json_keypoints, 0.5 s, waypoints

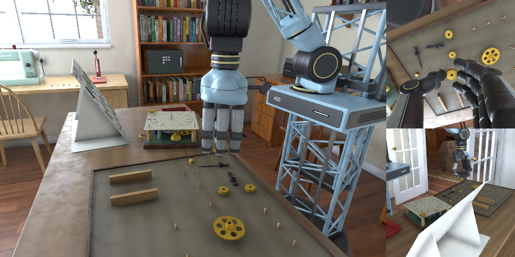R 617 221 143, 2 2 -100, 50 86 3, 21, tips 0 -20 176, 30 15 177, 0 23 179, -30 16 177. Base. Camera 912 663 396, -42 -83 -38, -89 45 2
{"arm": {"points": [614.5, 218.8, 262.7, 606.4, 203.9, 142.2, 626.7, 238.9, 143.3], "thumb": [0.0, -20.3, 175.6], "index": [30.3, 15.0, 176.8], "middle": [0.0, 23.5, 179.0], "ring": [-30.3, 15.8, 176.8]}, "base": [0.0, 0.0, 0.000]}

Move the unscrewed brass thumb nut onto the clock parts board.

{"arm": {"points": [599.1, 281.8, 180.8, 592.5, 277.2, 60.4, 611.3, 294.4, 61.4], "thumb": [0.0, -14.3, 173.6], "index": [30.3, 14.0, 176.8], "middle": [0.0, 13.4, 175.6], "ring": [-30.3, 14.8, 176.8]}}
